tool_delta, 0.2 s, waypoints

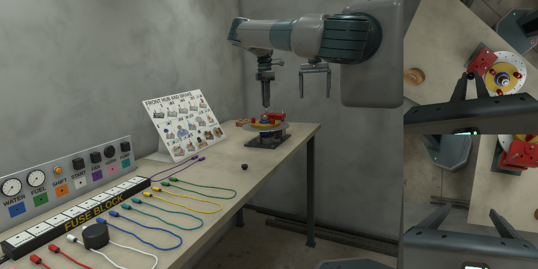R 568 211 1470, 0 100 0, -83 0 56, 118. L 308 225 1435, 0 100 0, 19 0 -98, 22. Base. Camera 394, -2 24 97, 100 9 0

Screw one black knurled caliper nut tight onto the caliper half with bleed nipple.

R500500500 L501500508500501500478 B500500500
